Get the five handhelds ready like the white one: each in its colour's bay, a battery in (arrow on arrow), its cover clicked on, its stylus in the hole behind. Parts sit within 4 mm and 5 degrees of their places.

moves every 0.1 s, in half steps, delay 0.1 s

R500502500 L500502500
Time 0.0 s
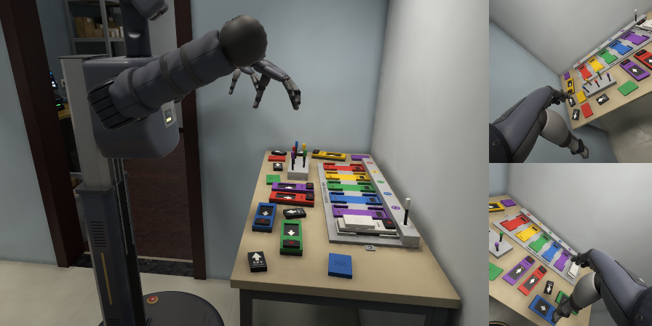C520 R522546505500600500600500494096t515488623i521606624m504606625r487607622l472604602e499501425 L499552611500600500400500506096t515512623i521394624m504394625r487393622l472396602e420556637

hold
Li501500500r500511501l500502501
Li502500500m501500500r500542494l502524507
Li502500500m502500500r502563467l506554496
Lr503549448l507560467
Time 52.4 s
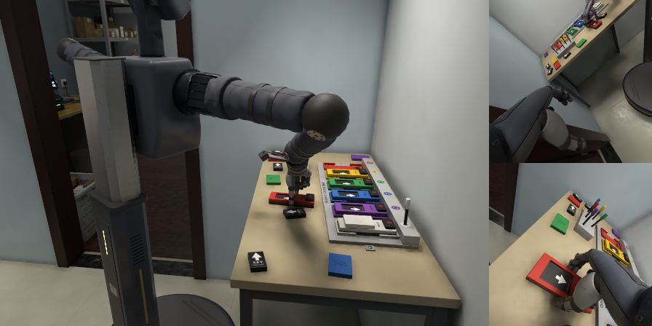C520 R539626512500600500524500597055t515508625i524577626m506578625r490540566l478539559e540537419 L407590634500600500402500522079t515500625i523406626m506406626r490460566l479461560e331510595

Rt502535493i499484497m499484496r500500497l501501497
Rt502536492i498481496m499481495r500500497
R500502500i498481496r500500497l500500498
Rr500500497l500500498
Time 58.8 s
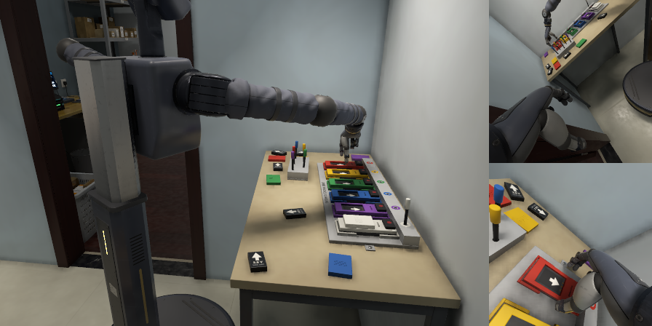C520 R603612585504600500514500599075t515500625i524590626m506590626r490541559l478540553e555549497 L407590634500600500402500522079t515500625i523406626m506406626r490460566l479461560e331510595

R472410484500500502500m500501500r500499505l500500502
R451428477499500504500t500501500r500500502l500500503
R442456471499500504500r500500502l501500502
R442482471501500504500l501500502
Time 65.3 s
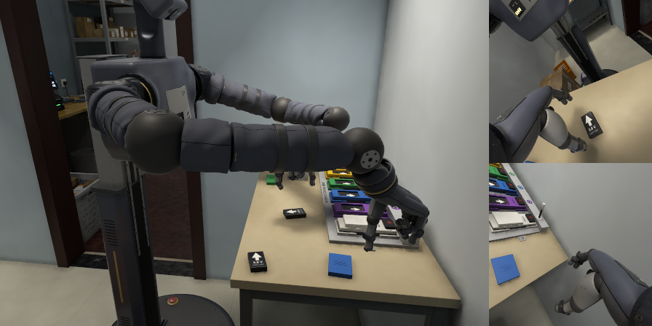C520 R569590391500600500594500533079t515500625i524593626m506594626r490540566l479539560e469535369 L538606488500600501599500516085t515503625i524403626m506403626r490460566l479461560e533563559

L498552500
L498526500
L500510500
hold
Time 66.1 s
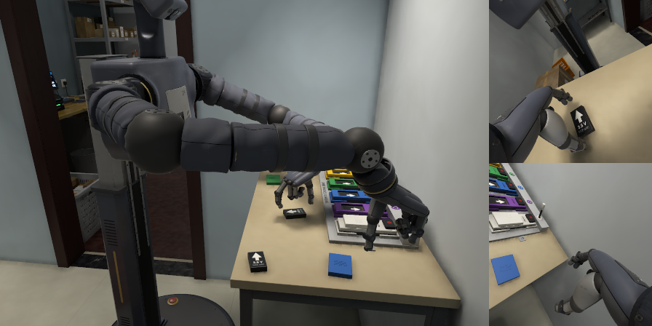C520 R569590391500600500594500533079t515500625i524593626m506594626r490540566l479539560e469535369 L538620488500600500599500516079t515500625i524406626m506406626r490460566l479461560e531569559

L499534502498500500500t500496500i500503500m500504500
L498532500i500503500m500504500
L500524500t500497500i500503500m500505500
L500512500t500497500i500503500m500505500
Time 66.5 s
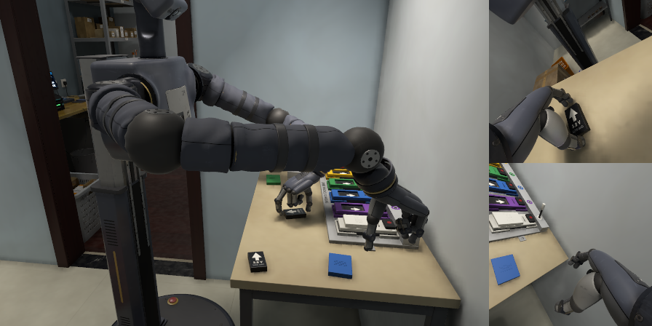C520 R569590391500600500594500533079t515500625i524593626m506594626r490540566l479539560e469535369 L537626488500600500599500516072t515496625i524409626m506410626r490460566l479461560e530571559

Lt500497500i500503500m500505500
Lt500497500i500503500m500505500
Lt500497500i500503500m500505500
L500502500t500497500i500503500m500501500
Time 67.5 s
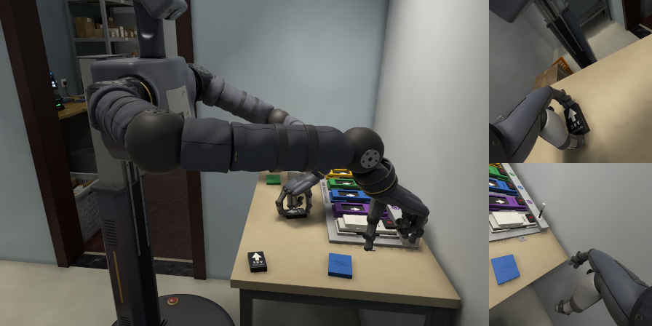C520 R569590391500600500594500533079t515500625i524593626m506594626r490540566l479539560e469535369 L538626488500600500599500516062t515494625i524417626m506417626r490460566l479461560e529572558

Lt502468495i498514498m500515496r500500497
Lt502465494i498517498m499517496r500500497l501500497
Lt502464493i499519497m499519495r500500497
Lr500500497l501500497
Lr500500497
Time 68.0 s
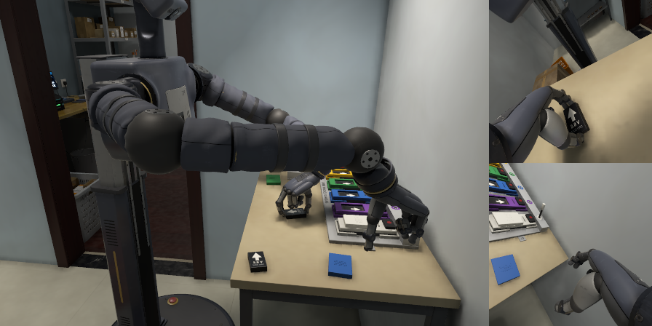C520 R569590391500600500594500533079t515500625i524593626m506594626r490540566l479539560e469535369 L538626488500600500599500516058t515491625i523418625m506418625r490460562l479461556e529572558

L500492500m500519496r500500497l500500498
L500480500r500500497l500500498
L500456502
L501438504500498500500r499499498l500499498e513470511
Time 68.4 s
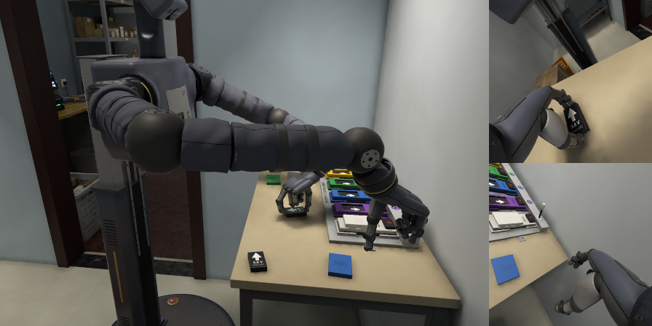C520 R569590391500600500594500533079t515500625i524593626m506594626r490540566l479539560e469535369 L538624488500600500599500516058t515491625i524419625m506419625r491460559l479461554e530571558

L508444508500486500500
L516464515502472501500
L531484526503454503500r500498499l500499499
L544496537501436504500
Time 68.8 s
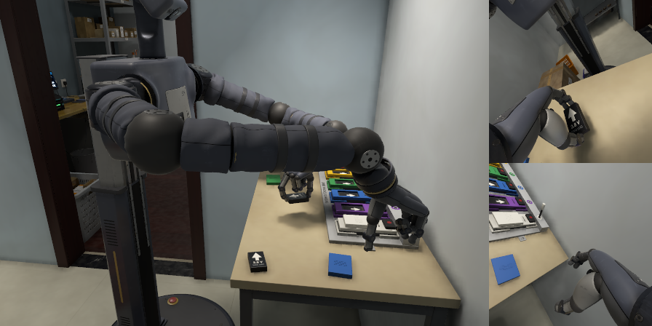C520 R569590391500600500594500533079t515500625i524593626m506594626r490540566l479539560e469535369 L539613490500600500596500526058t515491625i524419625m506419625r490459557l479460552e531566563

L550502546501422504500
L553502549501416504500e471494585
L555502551501412504500
L555500551499412504500
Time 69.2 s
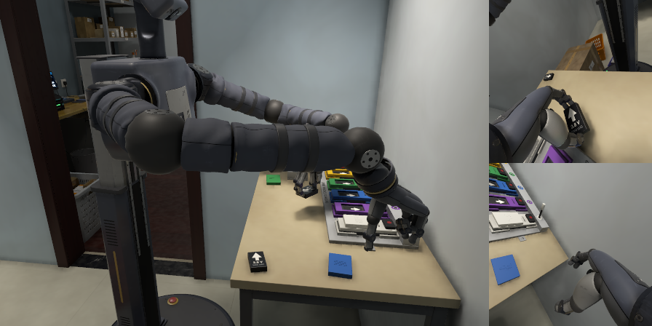C520 R569590391500600500594500533079t515500625i524593626m506594626r490540566l479539560e469535369 L550612499496600501568502574058t515491625i524419625m507419625r490458556l478459551e526566579

L555502551499412504500
L555502551499412502500
L555502551499412502500
L553502551497412503500e464476556
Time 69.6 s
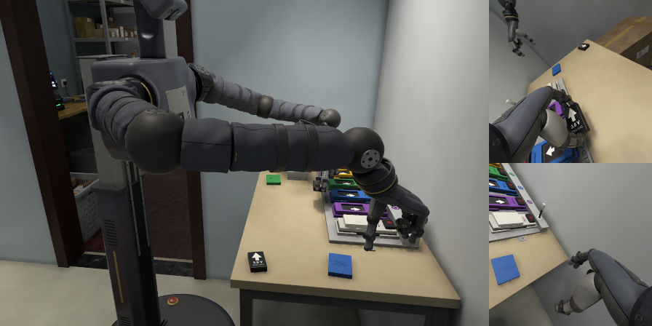C520 R569590391500600500594500533079t515500625i524593626m506594626r490540566l479539560e469535369 L562612510494600497506504600058t515491625i524419625m507419625r490458556l478459551e518565595

L553502551497412503500
L553500551497412503500
L553500549496412501500
L553502549496414501500
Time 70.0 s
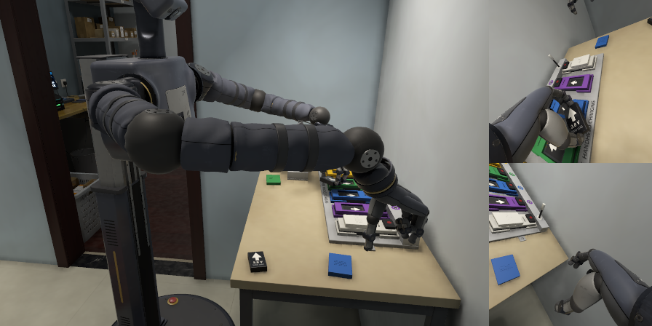C520 R569590391500600500594500533079t515500625i524593626m506594626r490540566l479539560e469535369 L574612522496599491443505582058t515491625i524419625m507419625r490458556l478459551e511560605

L550502546496418499500
L547502540496424499500
L535504533498440499500
L524504523500458498500
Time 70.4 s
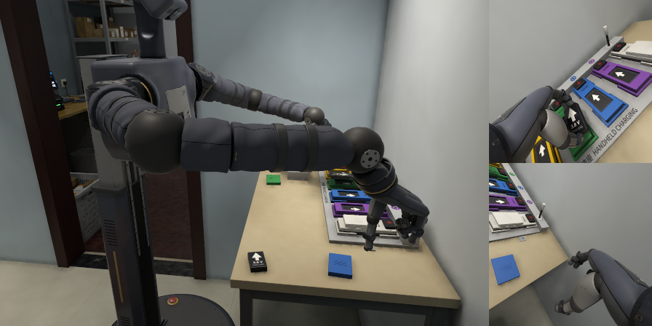C520 R569590391500600500594500533079t515500625i524593626m506594626r490540566l479539560e469535369 L587612532504599486404508528058t515491625i524419625m507419625r490458556l478459551e508561607

L513512511500478500500
L505516503500490500500
L500514500
L500510500
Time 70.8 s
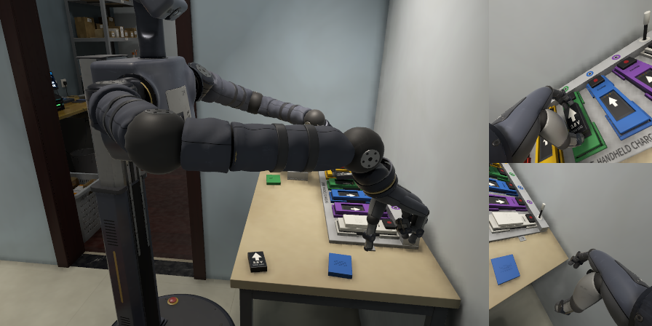C520 R569590391500600500594500533079t515500625i524593626m506594626r490540566l479539560e469535369 L589614535506599486401508514058t515491625i524419625m507419625r490458556l478459551e508563606

L500506500
hold
hold
L500502502504502499500
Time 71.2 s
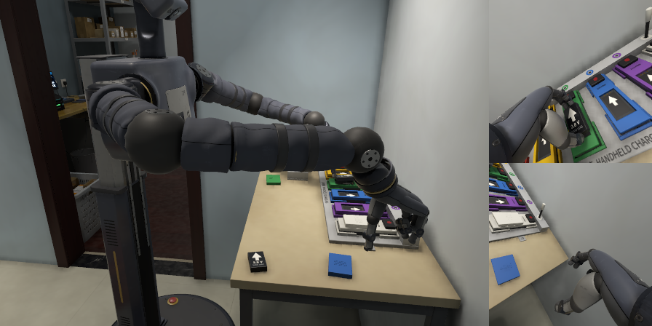C520 R569590391500600500594500533079t515500625i524593626m506594626r490540566l479539560e469535369 L589615535506599486401508513058t515491625i524419625m507419625r490458556l478459551e508564605

L501502504506502499500
L503506503
L500512502502500500500
L500512500
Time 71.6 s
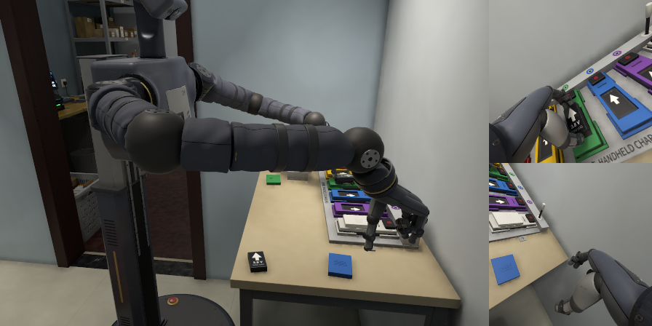C520 R569590391500600500594500533079t515500625i524593626m506594626r490540566l479539560e469535369 L590616536507599489401508514058t515491625i524419625m507419625r490458556l478459551e509564605

L498510500
L495506505
L494504508502500501500
L497504505509500504500
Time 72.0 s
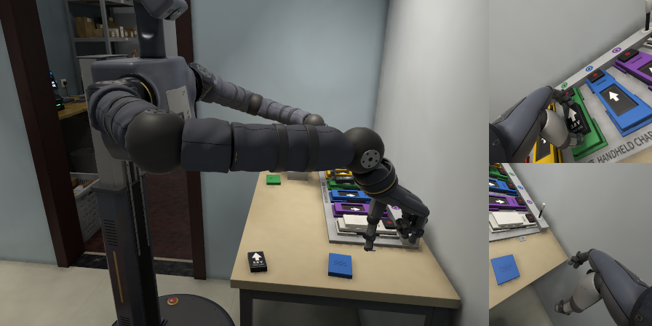C520 R569590391500600500594500533079t515500625i524593626m506594626r490540566l479539560e469535369 L589618536507599490401508514058t515491625i524419625m507419625r490458556l478459551e508564605

L500506498516500506500
L502510493518500508500
L504510493516500506500
L503506495509500504500
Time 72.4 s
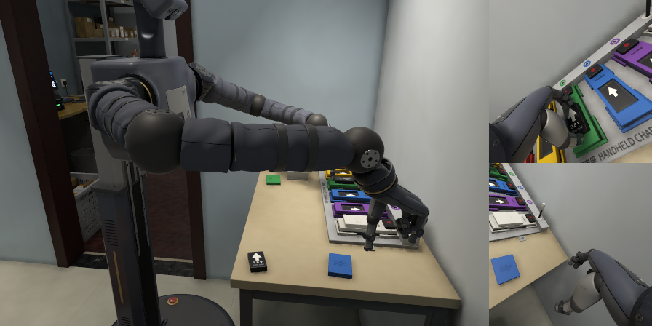C520 R569590391500600500594500533079t515500625i524593626m506594626r490540566l479539560e469535369 L589619536502600501401502515058t515492625i524419625m507419625r490458556l478459551e511565602

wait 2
Lt501472496i499513499m499514497
L500502500t500490500i500504500m500505500
Lt500501500i500499500m500499500
L500498500t500502500i500498500m500498500
L500492500t500502500i500497500m500497500
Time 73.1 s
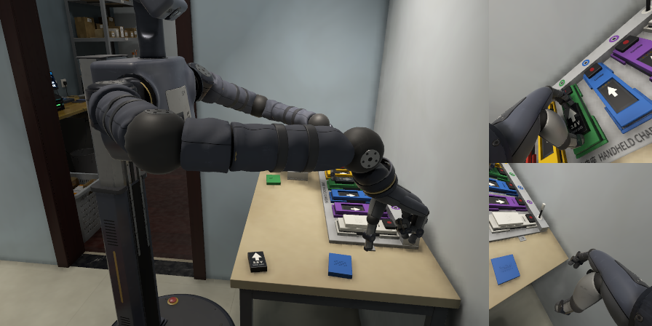C520 R569590391500600500594500533079t515500625i524593626m506594626r490540566l479539560e469535369 L589619536501600503401500515062t515494625i524417625m506417626r490458556l478459551e513565600

L500478500t500503500i500496500m500496500
L500452500t500510499i500489500m500489500r500500503l500500503
L499428502i500488500m500488500r500501504l500501503
L492418508500494500500t500505500r500502507l501502506e505466511
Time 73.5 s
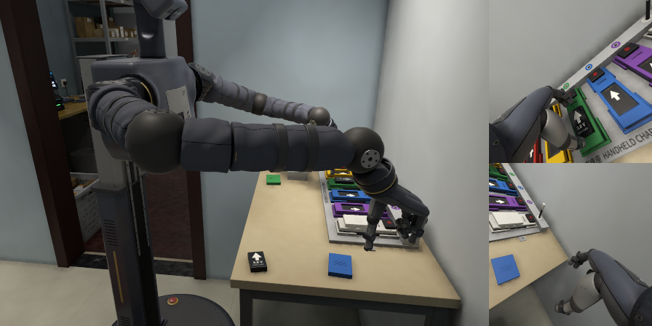C520 R569590391500600500594500533079t515500625i524593626m506594626r490540566l479539560e469535369 L589609536501600503401501515081t515503624i524406626m506406626r490458559l478459553e513562601

L481426517499484502500e500466516
L464452537498468500500r500499503l500501504e486474526
L444478559500452500500r500500502l500500502
L426494577500436500500r500500502l500500502
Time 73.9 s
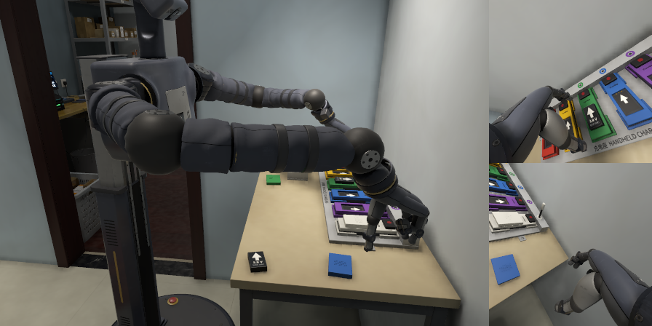C520 R569590391500600500594500533079t515500625i524593626m506594626r490540566l479539560e469535369 L581597544500600503400501492086t515504625i524403625m506403626r490459564l478461559e510556607

L414500588498426500500
L407502594498420500500
L406502596499418502500
L406504596500420502500
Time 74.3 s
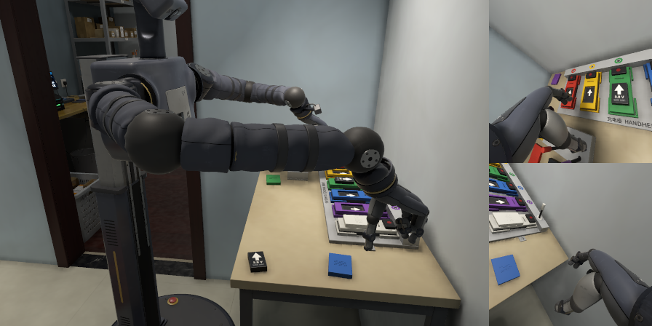C520 R569590391500600500594500533079t515500625i524593626m506594626r490540566l479539560e469535369 L564597561500600501417500444086t515504625i524403625m506403626r490459566l478461560e502553615

L407504594500420500500
L409504594500420500500
L412504589500424502500
L427510575500438502500
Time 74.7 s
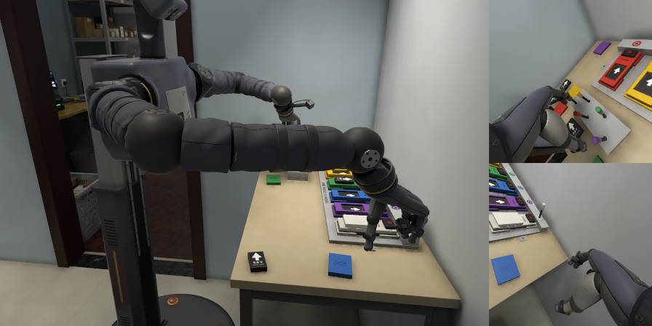C520 R569590391500600500594500533079t515500625i524593626m506594626r490540566l479539560e469535369 L544597581500600500463500407086t515504625i524403625m506403626r490459566l478461560e491544623

L446522556500452500500
L467548535500470500500
L483570516500486502500
L493580506500494502500
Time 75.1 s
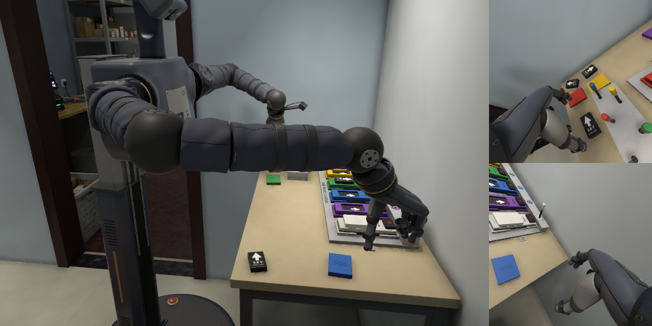C520 R569590391500600500594500533079t515500625i524593626m506594626r490540566l479539560e469535369 L534604592501600500493500400086t515504625i524403625m506403626r490459566l478461560e483536627

L499578502
L500554500
L500528500
L500512498
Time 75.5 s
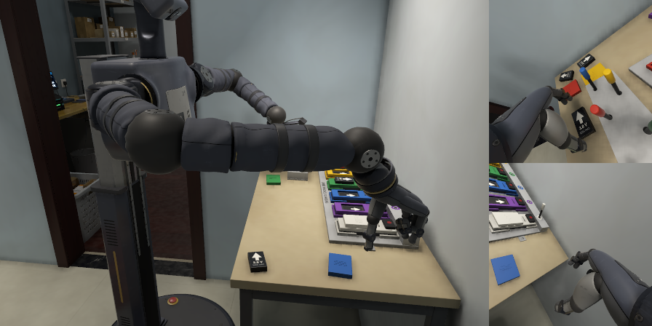C520 R569590391500600500594500533079t515500625i524593626m506594626r490540566l479539560e469535369 L534617592500600500494500400086t515504625i524403625m506403626r490459566l478461560e485542625

hold
hold
hold
L499510502t500496500i499505500m500504500
L499518502
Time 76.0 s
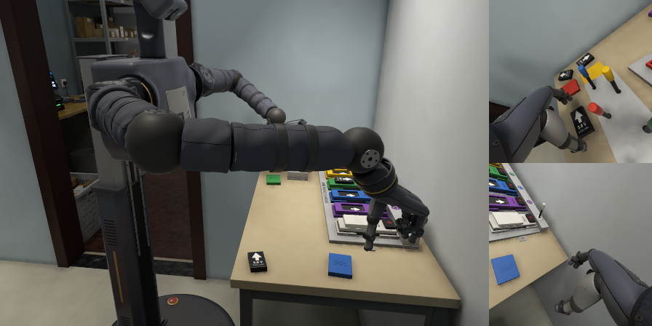C520 R569590391500600500594500533079t515500625i524593626m506594626r490540566l479539560e469535369 L534618592500600500494500400086t515504625i524403625m506403626r490459566l478461560e486543625

L500528500t500496500i500505500m500504500
L500536500t500496500i500505500m500504500
L500532500t500496500i500505500m500505500
L500522500t500496500i500505500m500505500
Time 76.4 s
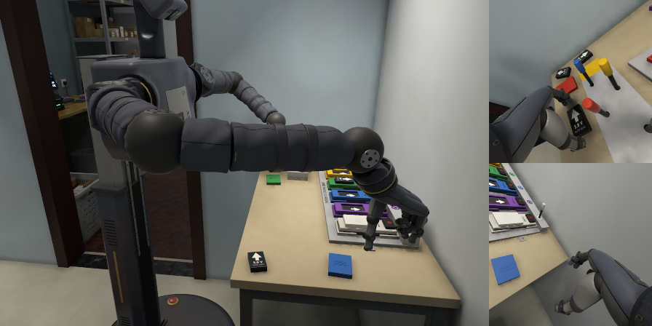C520 R569590391500600500594500533079t515500625i524593626m506594626r490540566l479539560e469535369 L534624592500600500494500400074t515498625i524410625m506408626r490459566l478461560e486545625

L500512500t500496500i500505500m500505500
Lt500496500i500505500m500505500
Lt500496500i500505500m500505500
Lt500501500i501500500m500505500
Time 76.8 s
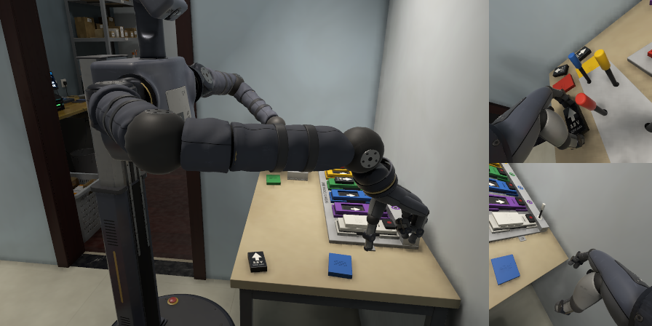C520 R569590391500600500594500533079t515500625i524593626m506594626r490540566l479539560e469535369 L534626593500600500494500400063t515494625i524416625m506415626r490459566l478461560e487546624

L500502500t500501500m500501500
Lt500487500i499506500m500505499r500500499l500500499
Lt501472497i498513499m500511497r500500497l501500497
Lt502463493i498517497m499516495
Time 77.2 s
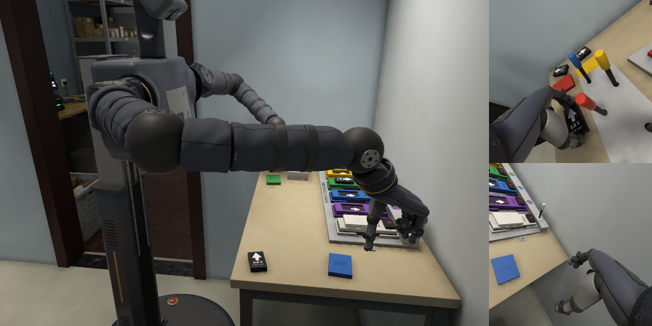C520 R569590391500600500594500533079t515500625i524593626m506594626r490540566l479539560e469535369 L534627592500600500494500400059t515492625i524418626m506418625r490459564l479461558e487546624

Lr500500497l501499497
L500494500t503464493i499519498m500518496r500500497l501499497
L500482500i499519498
L500452500r500500497l500500498
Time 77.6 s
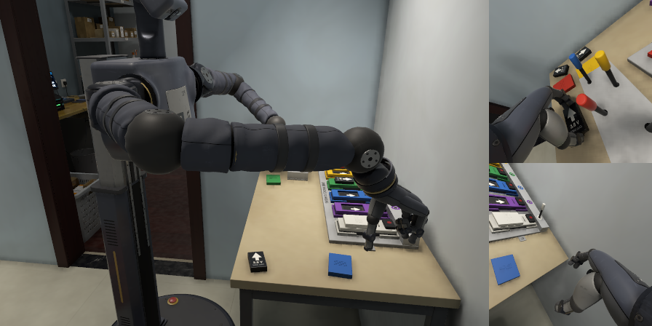C520 R569590391500600500594500533079t515500625i524593626m506594626r490540566l479539560e469535369 L534625593500600500494500400058t515491625i524418625m506418625r490459561l479460555e487546624

L500424500
L502406500500502500500r500499497l500500498
L508400498500506500500
L526410498500520500500
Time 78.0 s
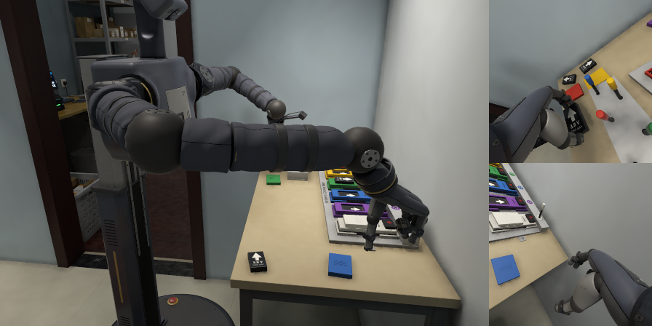C520 R569590391500600500594500533079t515500625i524593626m506594626r490540566l479539560e469535369 L534608592500600500493500400058t515491625i524418626m507418625r490459558l479460553e484539626

L546428495501536498500r499499498l500499499
L572458491501556496500
L594482488501572494500
L608496487500582492500m499518496r500499500l500499499
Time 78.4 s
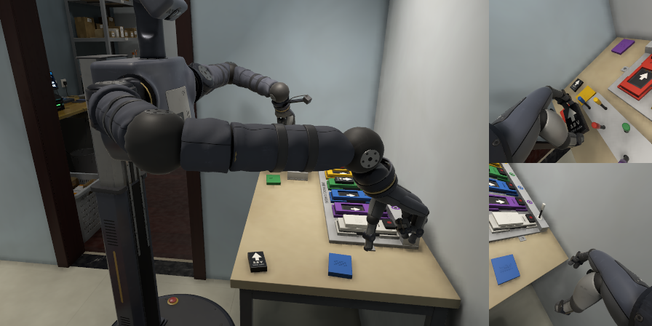C520 R569590391500600500594500533079t515500625i524593626m506594626r490540566l479539560e469535369 L547594591502600500461501408058t515491625i524418626m507418625r490458556l478459551e482534627

L612502486500586490500
L614504487498588490500
L612502488496588491500
L604502489494580493500
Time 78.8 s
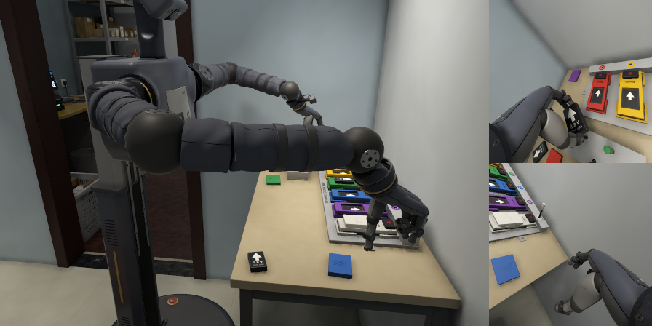C520 R569590391500600500594500533079t515500625i524593626m506594626r490540566l479539560e469535369 L574594587506600495409504458058t515491625i524418626m506418625r490457556l478458551e483536626

L594504490494572493500
L584510490494562493500e539536482
L572516493494552493500e544536477
L550536494497536495500e536534479
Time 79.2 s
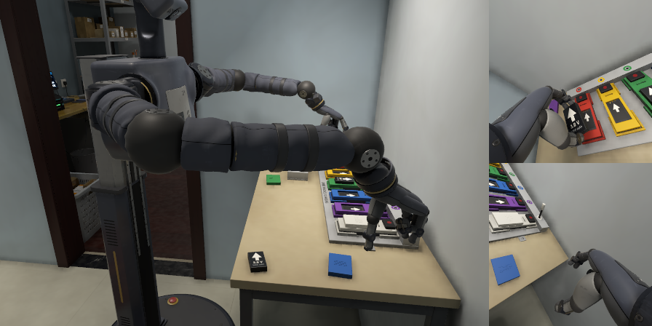C520 R569590391500600500594500533079t515500625i524593626m506594626r490540566l479539560e469535369 L591595585506599489400506500058t515491625i524418626m506418625r490457556l478458551e489542624

L526564496497520497500e523530484
L510578498
L500582500500502500500
L498564500
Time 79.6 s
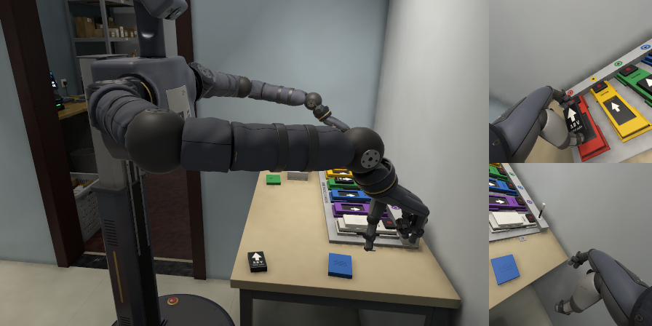C520 R569590391500600500594500533079t515500625i524593626m506594626r490540566l479539560e469535369 L596608585506599486401508513058t515491625i524418626m506418625r490457556l478458551e494548620

L500538500
L500516500
hold
hold
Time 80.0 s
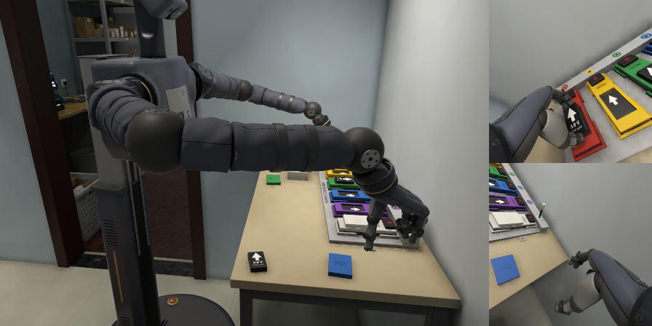C520 R569590391500600500594500533079t515500625i524593626m506594626r490540566l479539560e469535369 L596615585506599487401507514058t515491625i524418626m506418625r490457556l478458551e495552619

hold
L500502500
L502506500501500498500
L501510498
L500512498
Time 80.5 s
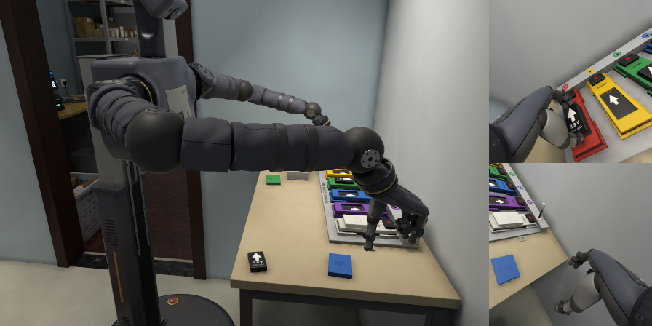C520 R569590391500600500594500533079t515500625i524593626m506594626r490540566l479539560e469535369 L596616585507599487401508514058t515491625i524418626m506418625r490457556l478458551e496552619

L499510502
L497506505
L494504508t502464492
L495504503509500504500
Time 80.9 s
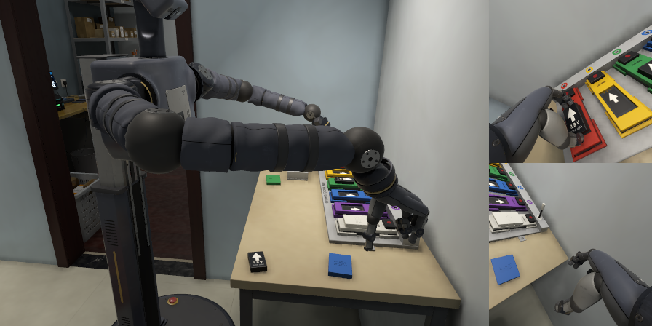C520 R569590391500600500594500533079t515500625i524593626m506594626r490540566l479539560e469535369 L596618585507599487401508514058t515491625i524418626m506418625r490457556l478458551e495552619

L499506496516500508500
L504508491516500508500
L504510493516500506500
L503506495
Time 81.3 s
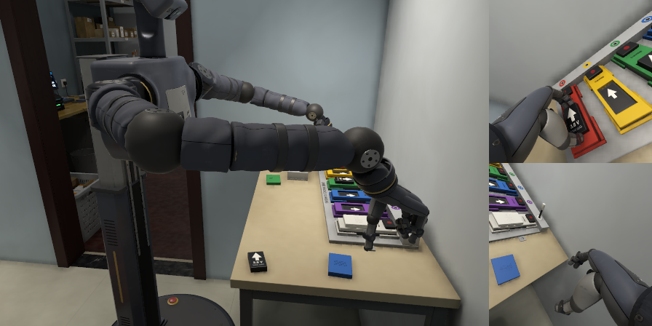C520 R569590391500600500594500533079t515500625i524593626m506594626r490540566l479539560e469535369 L596619585502600498401502514058t515491624i524418626m506418625r490457556l478458551e497554617

hold
L500504500
hold
Lt501473496i499514498m500513497
Lt500491500i500505500m500505500
L500502500t500501500i500499500m500499500
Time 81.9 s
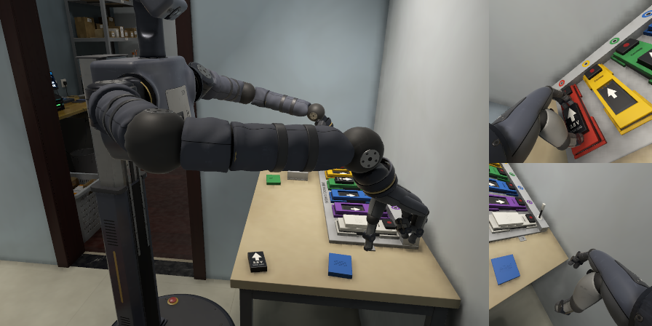C520 R569590391500600500594500533079t515500625i524593626m506594626r490540566l479539560e469535369 L596619585501600500401501514058t515491624i524418626m506418625r490457556l478458551e499554616

L500500500t500502500i500498500m500498500
L500498500t500502500i500496500m500496500
L500490500t500503500i500496500m500496500
L500482500t500510500i500489500m500489500r500502503l500501504
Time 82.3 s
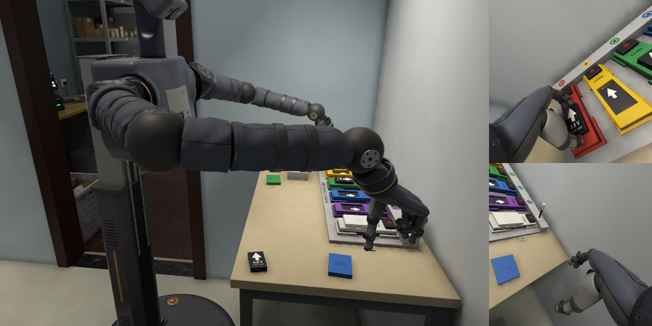C520 R569590391500600500594500533079t515500625i524593626m506594626r490540566l479539560e469535369 L596619585501600500401501514065t515495625i524415626m506415626r490457556l478458551e499554616

L497474505i500489500m500489500r500503504l500501503
L493470512502498500500r500502506l501502505
L479478532t501501500l500500503
L464490556504496501500l500500503
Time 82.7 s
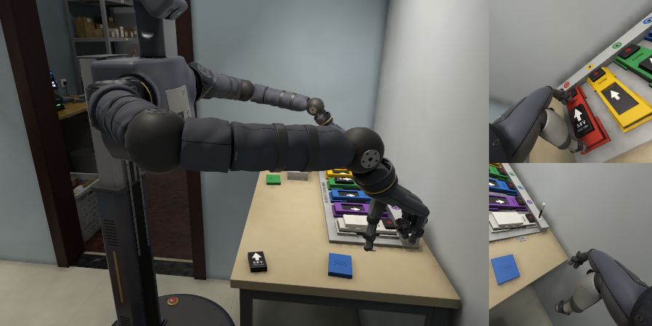C520 R569590391500600500594500533079t515500625i524593626m506594626r490540566l479539560e469535369 L594612588501600501401501513086t515504624i524403626m506403626r490460562l478460556e496550619

L446500583506494501500t500499500r500500502
L434502602508494500500r500500502l500500502
L426502612510494500500r500500502
L424502613510494500500r500500502l501500501
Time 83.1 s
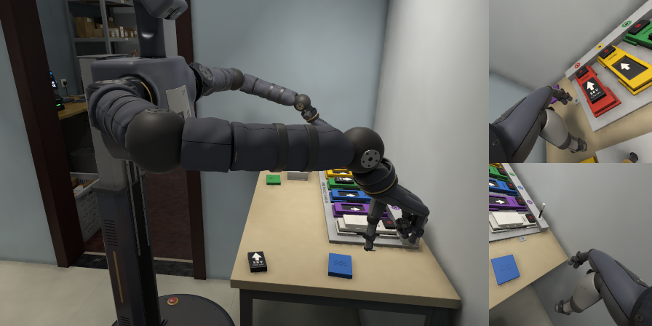C520 R569590391500600500594500533079t515500625i524593626m506594626r490540566l479539560e469535369 L580612609501600508400500509085t515503625i524403626m506403626r490460565l478460558e483536626

L426502612508492500500
L432502605508494500500l501501501e454440507
L446502585508496500500e466464504
L461506561506496501500e480476501
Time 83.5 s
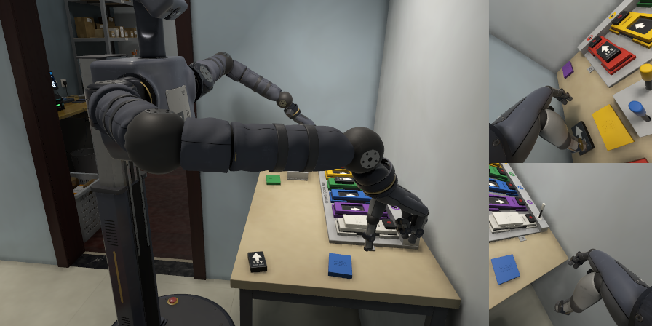C520 R569590391500600500594500533079t515500625i524593626m506594626r490540566l479539560e469535369 L567612630501599514400500505085t515503625i524403626m506403626r490460566l479461559e475525628

L477518534
L491530513
L499532502
L500524500
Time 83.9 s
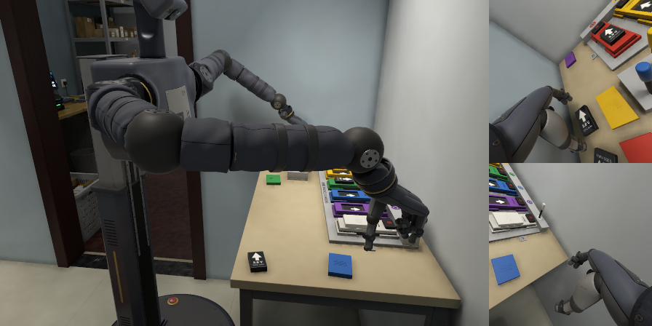C520 R569590391500600500594500533079t515500625i524593626m506594626r490540566l479539560e469535369 L563617636501599515400500503085t515503625i524403626m506403626r490460566l479461559e473523628

L500512500
hold
hold
L500502500
L500504500t500496500i500503500m500504500
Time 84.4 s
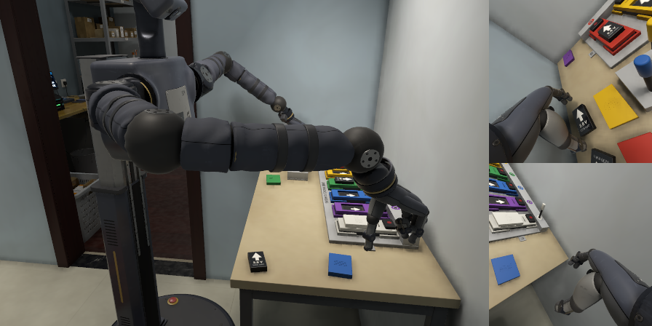C520 R569590391500600500594500533079t515500625i524593626m506594626r490540566l479539560e469535369 L563618636501599516400500503085t515503625i524403626m506403626r490460566l479461559e474524628

L502510501500498500500i500504500
L504520501t500496500m500504500
L504530499t500496500i500503500m500505500
L502534500t500496500i500503500m500505500
